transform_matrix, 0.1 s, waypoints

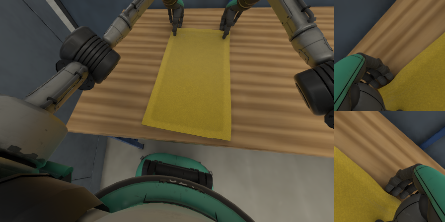R 772 -113 17, -2 1 -100, 99 11 -2, 51, tips 15 13 124, 21 79 125, 4 80 125, -12 81 122, -27 82 109. L 773 104 16, -2 1 -100, -99 12 3, 54, tips 15 -12 125, 21 -81 126, 4 -80 126, -13 -81 122, -27 -82 111. Base. Head 12 50. Camera 186 16 347, 40 13 -91, 20 -98 -6
right matrix: -0.110 0.994 -0.024 0.772 0.994 0.110 0.007 -0.113 0.009 -0.024 -1.000 0.017; gripper: 0.051; thumb: 0.015 0.013 0.124; index: 0.021 0.079 0.125; middle: 0.004 0.080 0.125; ring: -0.012 0.081 0.122; little: -0.027 0.082 0.109
left matrix: -0.125 -0.992 -0.024 0.773 -0.992 0.124 0.013 0.104 -0.010 0.026 -1.000 0.016; gripper: 0.054; thumb: 0.015 -0.012 0.125; index: 0.021 -0.081 0.126; middle: 0.004 -0.080 0.126; ring: -0.013 -0.081 0.122; little: -0.027 -0.082 0.111
base: 0.000 0.000 0.000
head: 0.210 0.874

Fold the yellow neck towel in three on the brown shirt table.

right matrix: -0.111 0.994 -0.019 0.771 0.994 0.111 0.004 -0.113 0.006 -0.018 -1.000 0.016; gripper: 0.033; thumb: 0.015 0.023 0.124; index: 0.021 0.071 0.125; middle: 0.004 0.072 0.125; ring: -0.012 0.072 0.122; little: -0.027 0.075 0.109
left matrix: -0.125 -0.992 -0.023 0.771 -0.992 0.125 0.013 0.104 -0.010 0.025 -1.000 0.014; gripper: 0.036; thumb: 0.015 -0.022 0.125; index: 0.021 -0.073 0.126; middle: 0.004 -0.071 0.126; ring: -0.013 -0.072 0.122; little: -0.027 -0.076 0.109
base: 0.000 0.000 -0.001
head: 0.221 0.870
